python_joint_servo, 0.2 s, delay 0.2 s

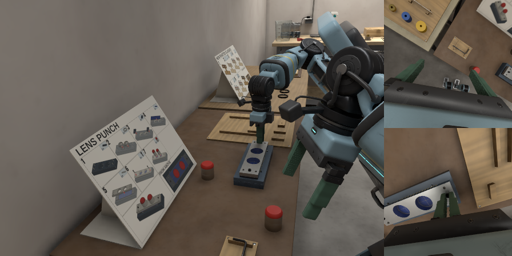R joints 14 123 29 126 118 -76 76, 401 -321 55, -1 0 -100, -49 -87 0, 8. L joints 157 52 -75 111 107 -110 63, 449 255 246, 34 -1 -94, -1 -100 1, 110. Torso joints 285. Base. Camera 606 680 556, 5 -91 -40, -100 -2 -7
right.servo_j([0.242, 2.145, 0.509, 2.201, 2.062, -1.329, 1.324])
right.gripper.move(0.008)
left.servo_j([2.741, 0.913, -1.304, 1.938, 1.871, -1.915, 1.094])
left.gripper.move(0.110)
torso.move(0.285)
base.move(0.000, 0.000, 0.000)

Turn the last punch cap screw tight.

right.servo_j([0.263, 2.177, 0.474, 2.195, 2.077, -1.299, 1.546])
right.gripper.move(0.000)
left.servo_j([2.740, 0.913, -1.304, 1.937, 1.870, -1.915, 1.093])
